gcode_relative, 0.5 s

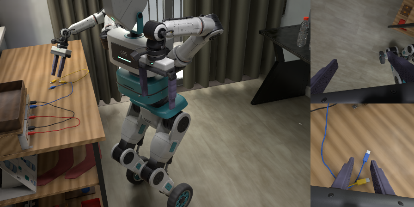R 247 -561 85, 49 10 -87, 19 -98 0, 42. L 368 451 361, 0 0 -100, 0 -100 0, 128. Base. Camera 1106 1209 991, -59 -62 -52, -71 71 -4

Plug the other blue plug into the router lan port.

T1 G91 G1 X21.1 Y-5.1 Z-31.4 A0.0 B0.1 C-12.7 S41.9
